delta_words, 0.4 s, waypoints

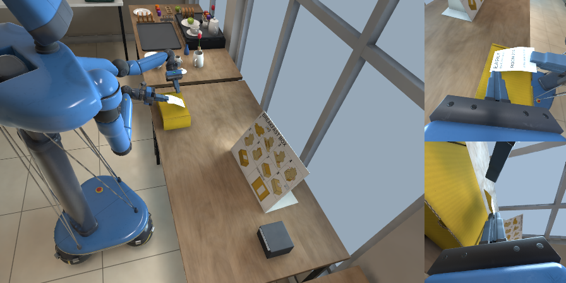R -167 1035 1275, 96 23 14, 22 -97 7, 0. L -109 1045 1370, 31 60 -74, -92 0 -39, 0. Base. Camera 1971, 7 73 68, 100 -9 0

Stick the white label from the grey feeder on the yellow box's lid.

R left 6 down 4 away 4 tipaway 0 L right 0 tipaway 0 open 1 B500500500
